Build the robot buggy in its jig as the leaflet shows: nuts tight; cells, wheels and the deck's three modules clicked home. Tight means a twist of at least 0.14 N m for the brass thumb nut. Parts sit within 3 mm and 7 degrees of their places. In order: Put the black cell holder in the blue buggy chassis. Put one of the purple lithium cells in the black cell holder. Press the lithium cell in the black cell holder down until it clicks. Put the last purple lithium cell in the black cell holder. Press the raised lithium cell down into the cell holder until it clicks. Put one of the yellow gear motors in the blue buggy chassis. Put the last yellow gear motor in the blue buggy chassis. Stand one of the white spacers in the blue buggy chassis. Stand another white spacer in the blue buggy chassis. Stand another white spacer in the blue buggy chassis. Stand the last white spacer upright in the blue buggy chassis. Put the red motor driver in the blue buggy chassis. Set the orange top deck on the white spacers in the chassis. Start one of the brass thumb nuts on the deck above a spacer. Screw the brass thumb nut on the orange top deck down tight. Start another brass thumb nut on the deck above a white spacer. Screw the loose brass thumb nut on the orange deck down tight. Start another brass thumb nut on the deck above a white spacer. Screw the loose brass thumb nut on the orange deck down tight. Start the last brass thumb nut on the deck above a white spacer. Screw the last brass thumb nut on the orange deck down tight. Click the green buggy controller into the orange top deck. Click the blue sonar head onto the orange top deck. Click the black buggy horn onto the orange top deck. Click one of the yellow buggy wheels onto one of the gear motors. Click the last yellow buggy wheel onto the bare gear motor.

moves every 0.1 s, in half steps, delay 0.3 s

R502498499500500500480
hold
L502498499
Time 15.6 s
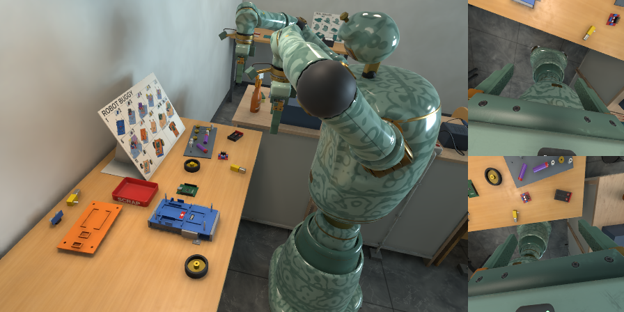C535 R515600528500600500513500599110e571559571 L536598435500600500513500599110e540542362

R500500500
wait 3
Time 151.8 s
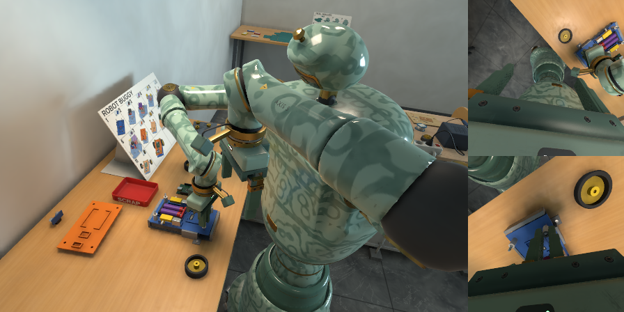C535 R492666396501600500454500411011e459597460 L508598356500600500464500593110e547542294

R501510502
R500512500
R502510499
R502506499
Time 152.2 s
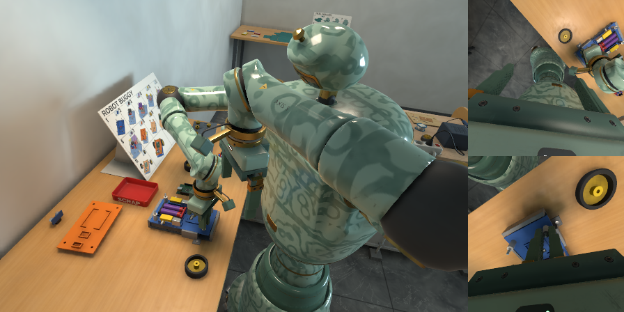C535 R492669396500600500454500411011e459599459 L508598356500600500464500593110e547542294

R501504502
hold
R500500500
hold
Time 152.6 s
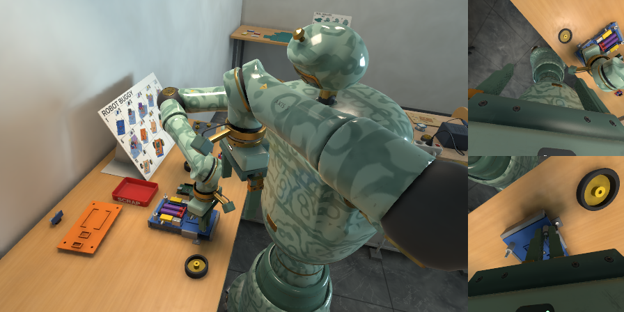C535 R492670396500600500454500411011e460599459 L508598356500600500464500593110e547542294

hold
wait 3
R501500502500500500510
R501500502500500500507
hold
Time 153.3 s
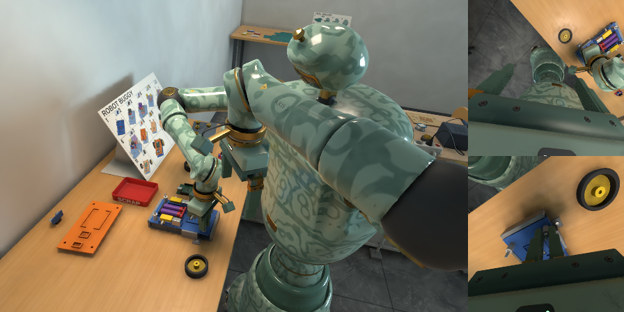C535 R492670396500600500454500411011e459599459 L508598356500600500464500593110e547542294

hold
R502494499
R500488500
R498474501500502500500
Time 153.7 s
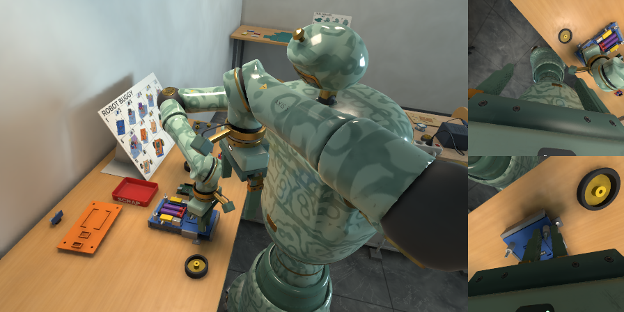C535 R492670396500600500454500411018e459599459 L508598356500600500464500593110e547542294

R494454502500506500500
R483448507500524500500
R463462516500556500500
R446484521500582500500
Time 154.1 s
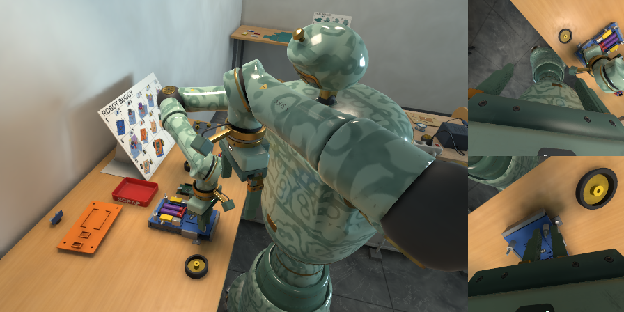C535 R491666396500600500453500412018e459596460 L508598356500600500464500593110e547542294

R440502523500592500500
R440512523500590500517
R444520522500588500500
R453522518500576500500
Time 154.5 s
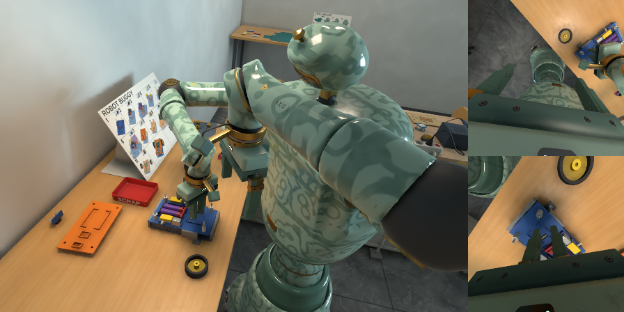C535 R483660399500600500420500440018e460597469 L508598356500600500464500593110e547542294

R469518513500554500500
R483510507501530502500
R493504503501514502500
hold
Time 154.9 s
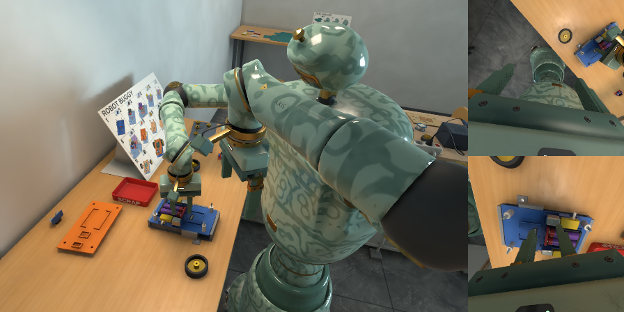C535 R472664403501600500400501495035e462603476 L508598356500600500464500593110e547542294

hold
hold
B499500500
R502500499 B495498501
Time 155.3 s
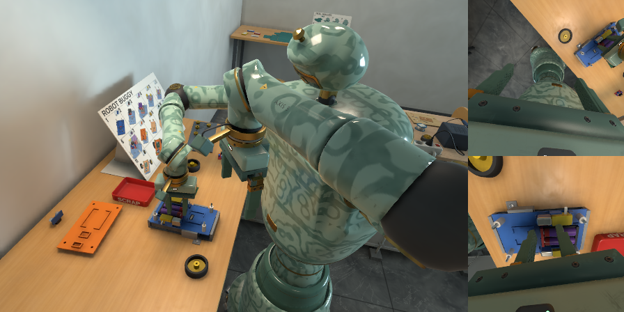C535 R471665404500600500400500505035e462603476 L508598356500600500464500593110e547542294

B492497502
hold
hold
hold
hold
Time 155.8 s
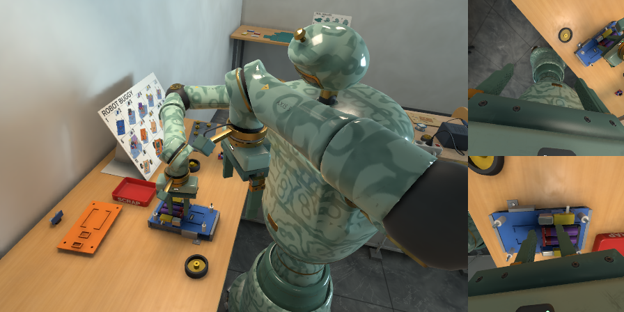C535 R472665405500600500400500504035e464603477 L510598357500600500463500593110e549542295

hold
hold
hold
hold
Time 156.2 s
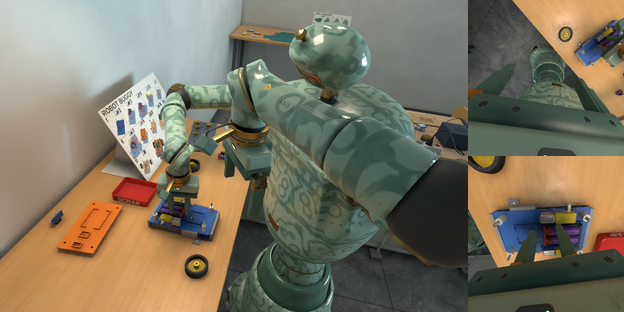C535 R472665405500600500400500504035e463603477 L510598357500600500463500593110e549542295

R494498518
R491496539
R483494572
R482494601
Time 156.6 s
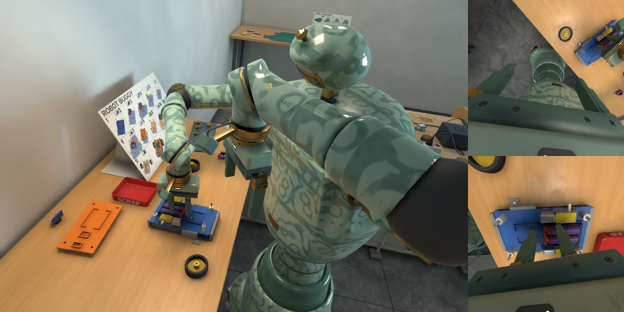C535 R472665405500600500400500504035e464603478 L510598357500600500463500593110e549542295

R487496621
R497498630
R507500632
R515500633
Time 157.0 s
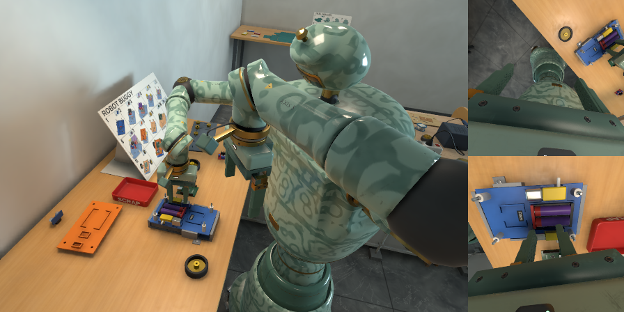C535 R469664422500600500400500504035e471600498 L510598357500600500463500593110e549542295

R521502630
R528504632
R537508628
R543508625
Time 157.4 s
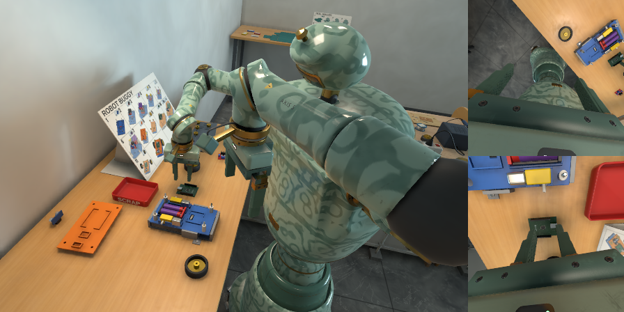C535 R470664449500600499400500504035e491595522 L510598357500600500463500593110e549542295

R548510623e639462551
R556512620e641464535
R566516613e636462518
R574520607e631456505
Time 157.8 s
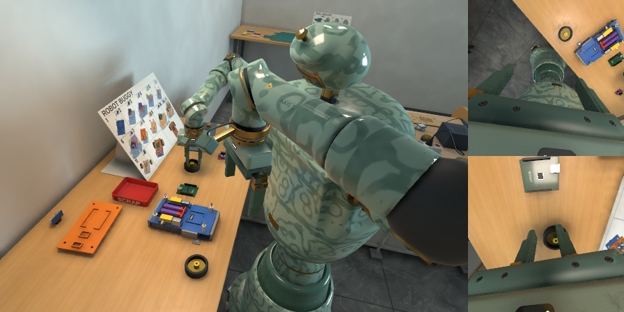C535 R478666476500600499400500504035e519587536 L510598357500600500463500593110e549542295

R582522591e619460493
R584524575
R571522548
R548516525
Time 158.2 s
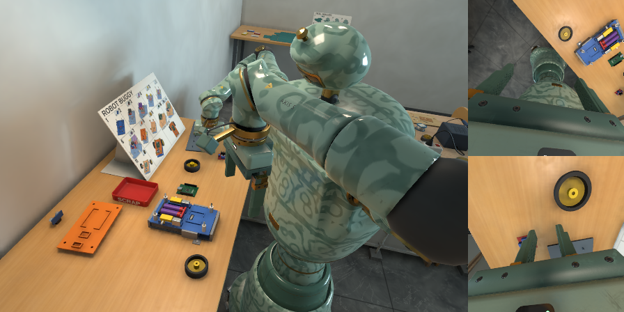C535 R492670499500600499400500504035e546579537 L510598357500600500463500593110e549543295

R524508509
hold
hold
hold
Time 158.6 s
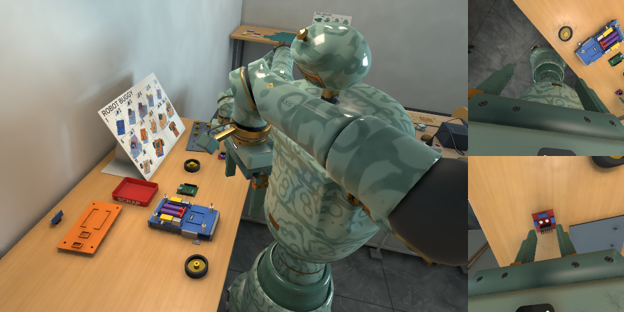C535 R505674508500600500400500504035e557575535 L510598357500600500463500593110e549542295

R495502504
R492508508500498500500
R492520508
R497528503
R499524503
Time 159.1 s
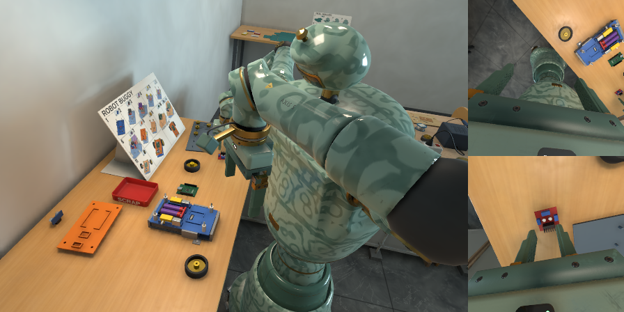C535 R505674509500600500400500504035e556575535 L510598357500600500463500593110e549542295

R500514500
R500506500
R500502500
hold
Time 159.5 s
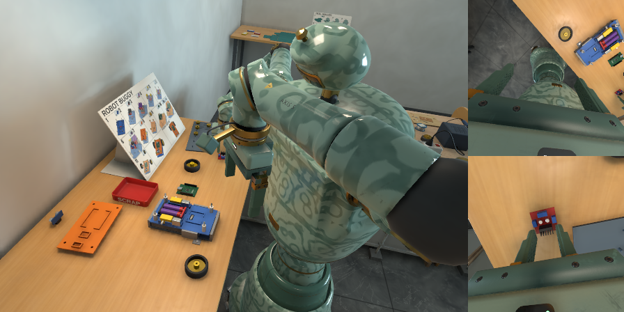C535 R504679509500600500400500503035e553578536 L510598357500600500463500593110e549542295

R500500500500500500465
hold
hold
hold
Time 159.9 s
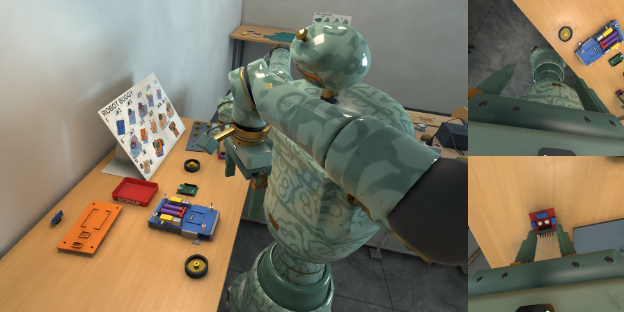C535 R504680509500600500400500503023e553578536 L510598357500600500463500593110e549542295

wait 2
R502492499
R497482499
R476472495500494500500
R450464484500486500500
R429456456502476499500e439512511
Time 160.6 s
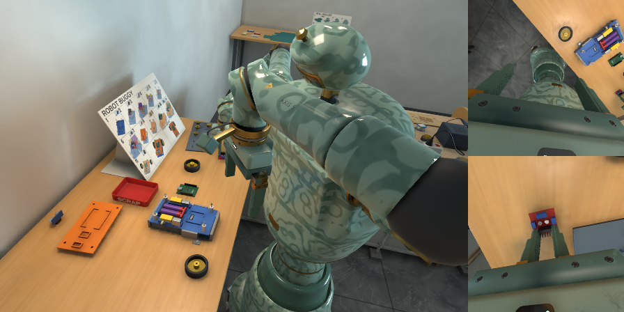C535 R504679509500600500400500503022e553577536 L510598357500600500463500593110e549542295

R420452425502468499500e416520512
R423454400500464500500e397528507
R432458388498462501500e382536494
R442462379498462501500e376540486
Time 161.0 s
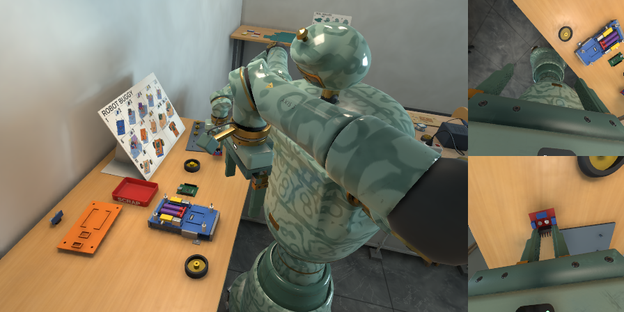C535 R493671503500600500400500490022e542579538 L510598357500600500463500593110e549542295

R449466376500462500500
R453468374500462500500
R458472372498462501500
R464476370498462501500
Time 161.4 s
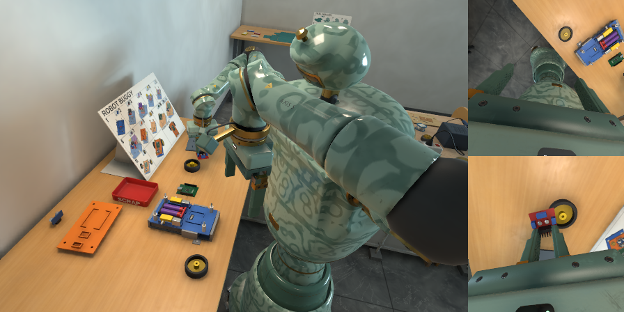C535 R479662480500600500407501464022e515587535 L510598357500600500463500593110e549542295

R467480366498462501500e372530405
R473484366498462501500e385520395
R479488365499462503500
R489498363498462501500
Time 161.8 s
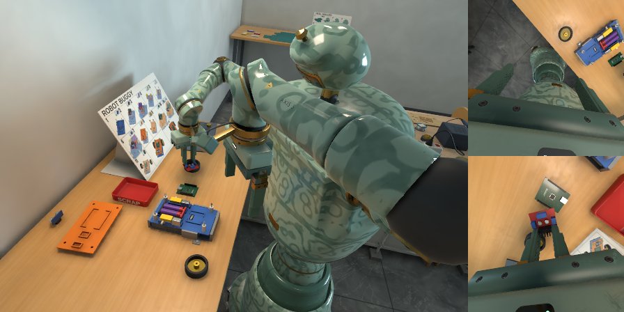C535 R470657453500600500420501440022e488596519 L510598357500600500463500593110e549542295

R499508366500464500500
R516524374500464500500
R532536391498466501500
R537540428496474502500
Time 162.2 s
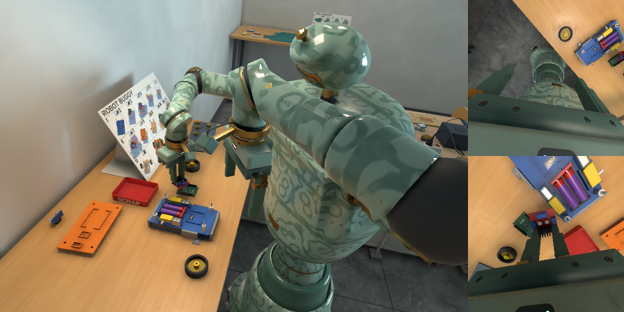C535 R467655424500600501440501420022e468599493 L510598357500600500463500593110e549542295

R533534464498482501500
R519520489
hold
hold
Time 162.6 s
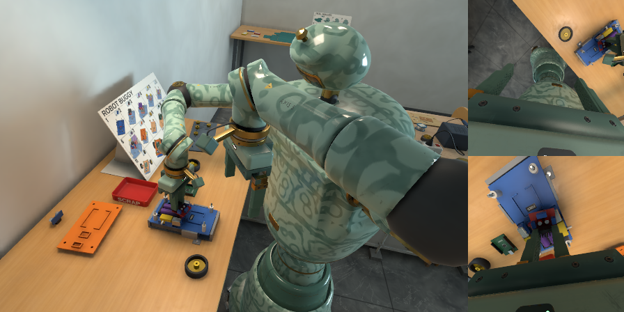C535 R472662405499600501458500409022e463604476 L510598357500600500463500593110e549542295

hold
B498498503
B494490513
B488480526
B482471537
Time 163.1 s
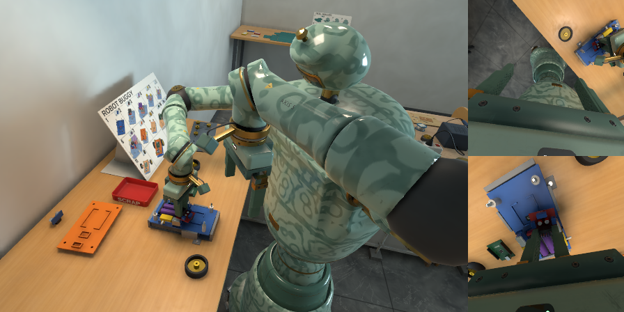C535 R474664404500600501460500408022e463605476 L510598357500600500463500593110e549542295

B478466543
B478465544
B481469541
B485476532
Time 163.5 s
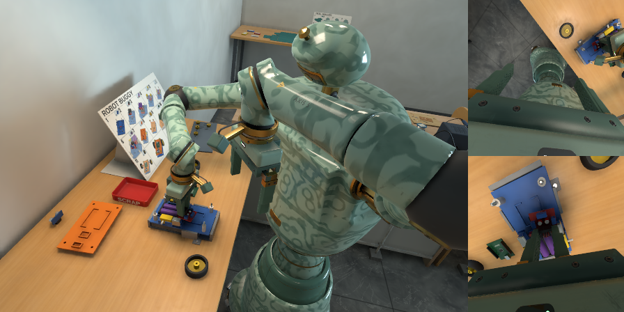C535 R477664407499600500469500405022e460605477 L518598363500600500454500589110e563542305

B491486519
hold
hold
hold
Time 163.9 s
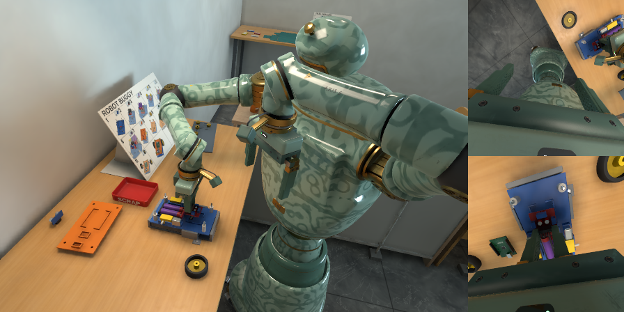C535 R480664410499600500478500402022e456605478 L525598370500600500446500584110e575542317

hold
hold
R500518504
R499534507499500498500
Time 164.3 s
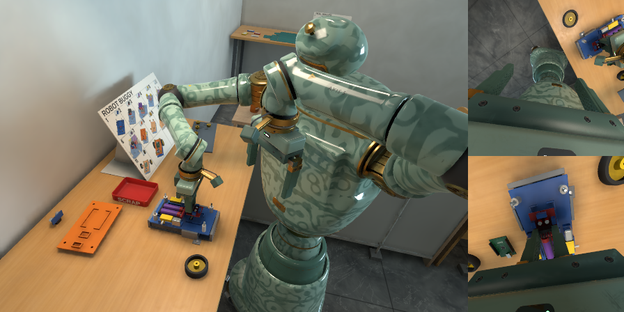C535 R480664409499600501478500402022e456605478 L525598370500600500446500584110e575542317

R499528507
R500510504
hold
hold
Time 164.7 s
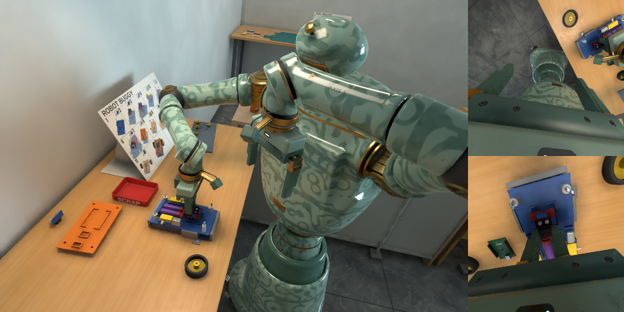C535 R480668410500600500478500402022e457607479 L525598370500600500446500584110e575542317

hold
R503500497
R506500493
R507502491
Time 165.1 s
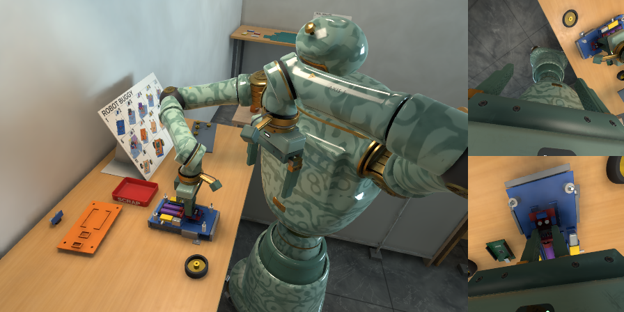C535 R480669410500600500478500402022e457607479 L525598370500600500446500584110e575542317

R505500491497500508500
R502498495491500515500
R502498499488500518500
R501500502490500517500
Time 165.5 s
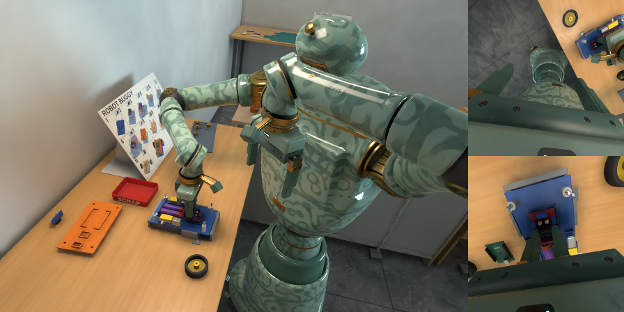C535 R481669408497600499478498402022e457608477 L525598370500600500446500584110e575542317

R501500502494500511500
R500502500
R503502503
R508502503501500497500
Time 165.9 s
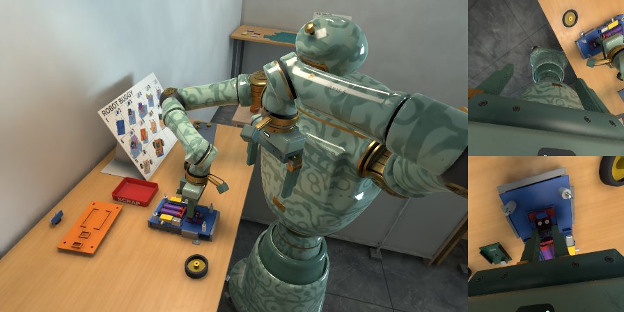C535 R481669409487599492479490403022e457608478 L525598370500600500446500584110e575542317

R508504503505500491500
R503508501507500486500
R500510500509500485500
R500510500508500488500
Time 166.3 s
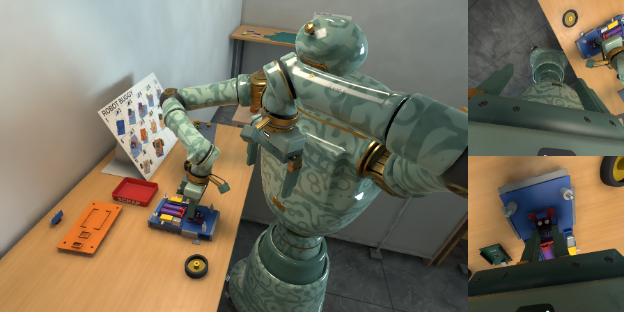C535 R481670409489599494478491403022e457608478 L525598370500600500446500584110e575542317

R497510499507500491500
hold
hold
hold
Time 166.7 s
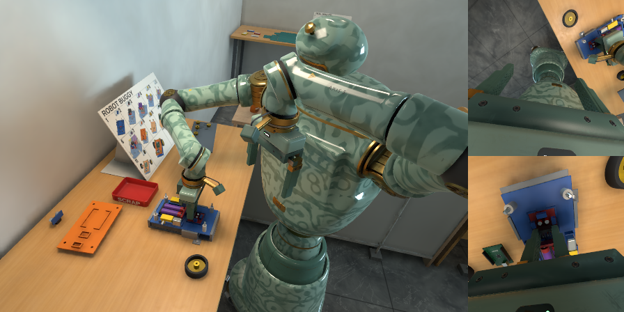C535 R481671409500600500478500402022e457609477 L525598370500600500446500584110e575542317

R501502502500500500500
R501500502500500500510
R501500502500500500509
R500498500
R500490500
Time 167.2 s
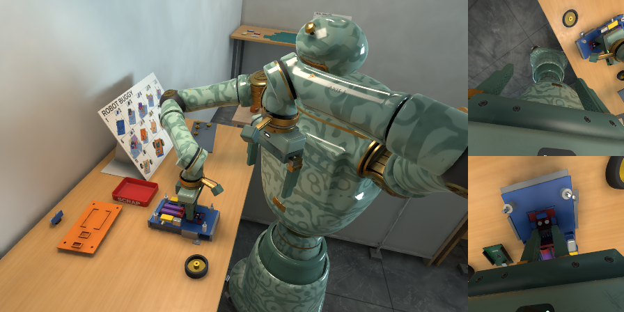C535 R481671409500600500478500402032e457609477 L525598370500600500446500584110e575542317

R498480501500502500500
R486464502500510500500
R466450502500520500500
R425452504500542500500
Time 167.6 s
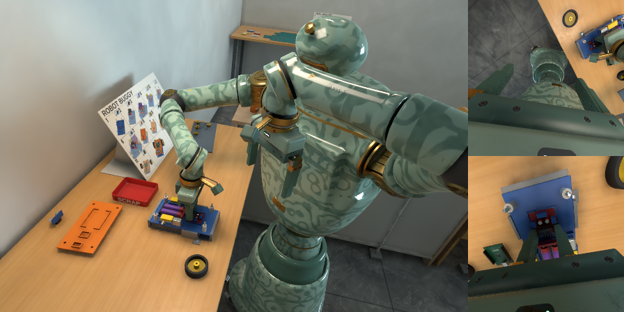C535 R481670409500600500478500403031e457608477 L525598370500600500446500584110e575542317

R389464506500562500540
R371480508500572500540
R364492508501576502540
R364502508501574502539
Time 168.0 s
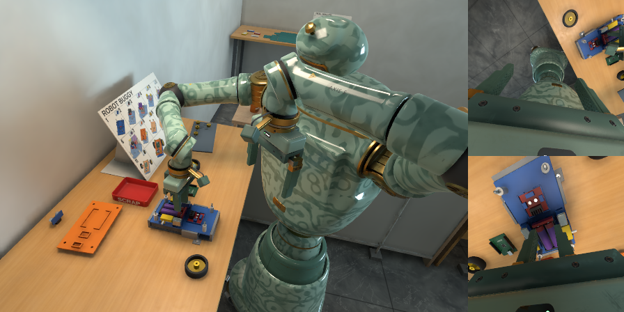C535 R467661409500600500452500413042e456603482 L525598370500600500446500584110e575542317

R364510508499574503500
R362518509499576503500
R366528507501574502500
R374542506501574502500
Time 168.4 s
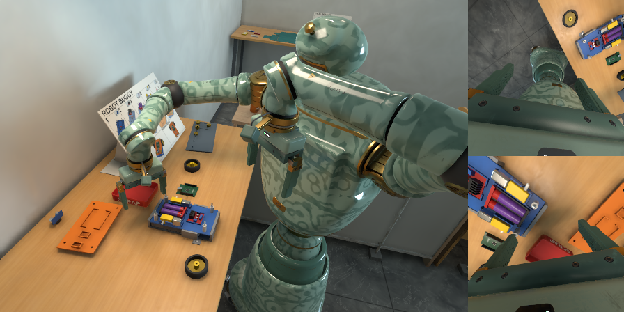C535 R438660411501600500413500450110e456603482 L525598370500600500446500584110e575542317

R389552506501568502500
R426550506500550504500
R464542502500532504500
R487526501502516504500
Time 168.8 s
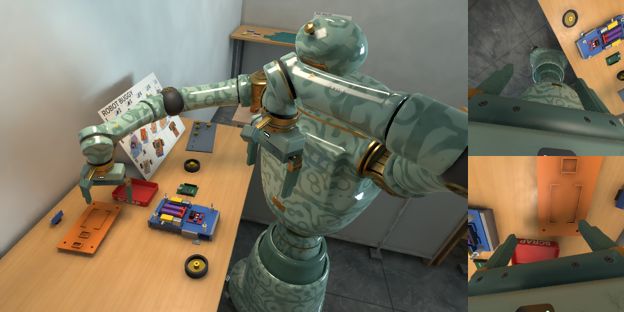C535 R410669413502600500400502505110e457607469 L525598370500600500446500584110e575542317

R497510499501506502500
hold
hold
R504504489500498500500
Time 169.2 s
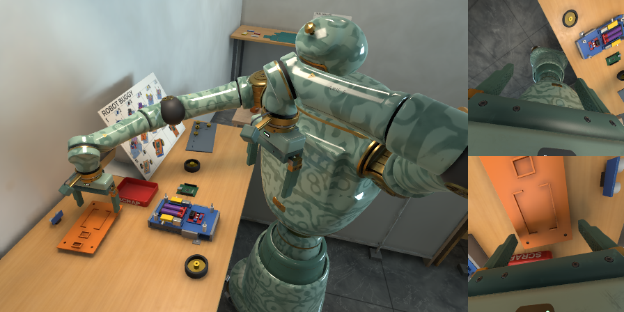C535 R407674413500600500401500516110e458609463 L525598370500600500446500584110e575542317

R509508481500496500500
R510514483
R504516494
R500518500
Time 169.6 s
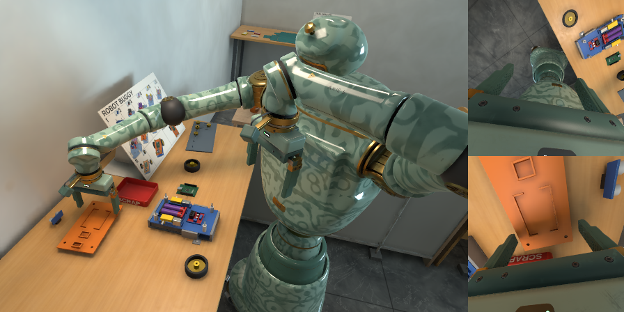C535 R408675411500600500401500515110e459609462 L525598370500600500446500584110e575542317

R500518500
R501512502
hold
hold
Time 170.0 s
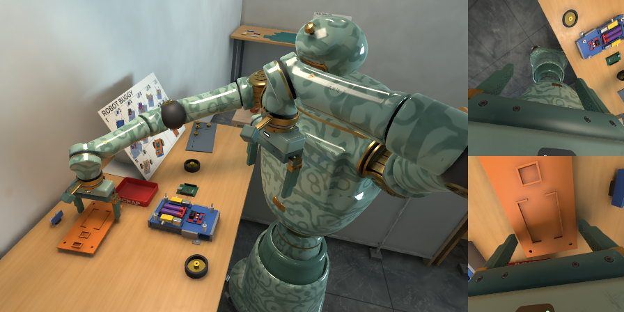C535 R408679410500600500401500514110e460611460 L525598370500600500446500584110e575542317

hold
R500498500500500500460
R500498500500500500460
R502498499498500501490
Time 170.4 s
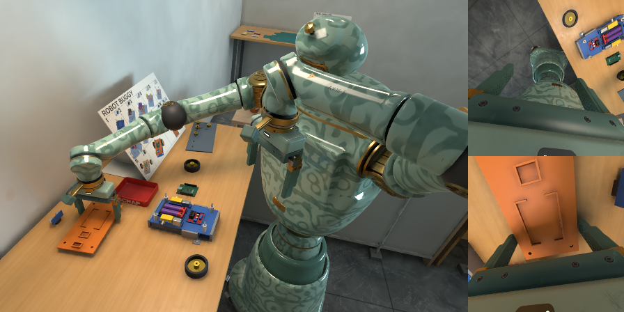C535 R409679410500600500401500514110e460612460 L525598370500600500446500584110e575542317

R502498499498500501490
R501498502500500500490
hold
hold
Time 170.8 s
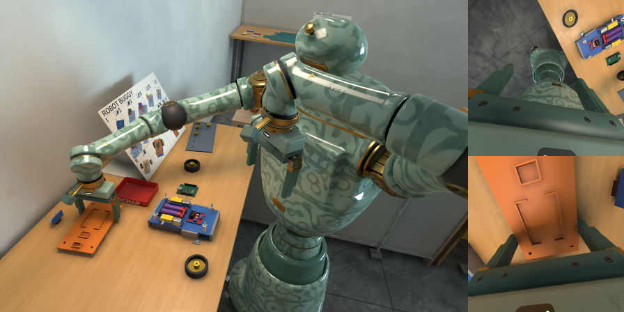C535 R409679410500600500401500514105e460612460 L525598370500600500446500584110e575542317

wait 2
R502492499
R502484499
R506468499500494500500
R518452501500484500500
